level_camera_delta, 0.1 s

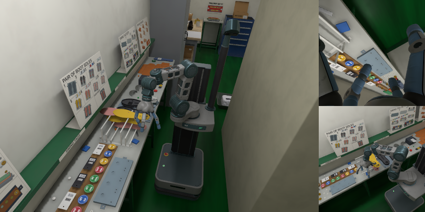R -59 793 946, -11 94 -33, 0 -33 -94, 160, tips 0 -126 135, 100 0 154, 0 72 158, -14 0 158. Base. Camera 1855, 3 56 83, 100 -5 0

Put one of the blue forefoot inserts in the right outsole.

R507501502503500499500t500499499i500500500m500500500r500500500 B500500500
